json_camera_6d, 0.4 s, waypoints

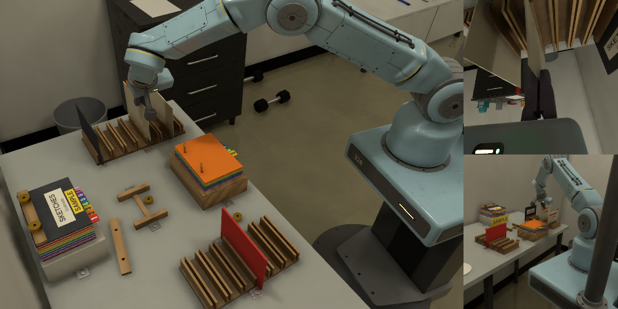R -238 -139 1043, -28 41 86, -83 34 -44, 1. Base. Camera 1507, 5 -74 -67
{"arm": {"position": [-0.238, -0.139, 1.043], "rotation": [0.479, 0.843, -0.245, -0.830, 0.344, -0.438], "gripper": 0.001}, "base": [0.000, 0.000, 0.000]}

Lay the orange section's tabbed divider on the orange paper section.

{"arm": {"position": [-0.218, -0.229, 0.955], "rotation": [0.398, 0.826, -0.400, -0.900, 0.268, -0.343], "gripper": 0.000}, "base": [0.000, 0.000, 0.000]}
